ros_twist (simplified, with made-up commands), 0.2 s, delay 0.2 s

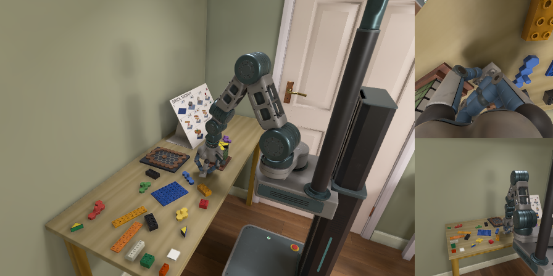R 416 71 25, 21 -11 -97, 96 23 18, 16, tips 0 -18 159, -23 0 97, 0 17 158, 14 0 132. Base. Camera 29 945 701, 35 -81 -47, -91 -42 4

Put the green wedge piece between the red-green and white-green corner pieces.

twist: {linear: {x: -0.001, y: -0.021, z: 0.001}, angular: {x: 0.01, y: -0.01, z: 0.20}}
gripper: {position: 0.000}
thumb: {thumb_x: 0.000, thumb_y: 0.008, thumb_z: -0.010}
index: {index_x: 0.000, index_y: 0.000, index_z: 0.000}
middle: {middle_x: 0.000, middle_y: -0.005, middle_z: -0.002}
ring: {ring_x: 0.000, ring_y: 0.000, ring_z: 0.000}
cmd_vel: {linear: {x: 0.000, y: 0.000}, angular: {z: 0.00}}
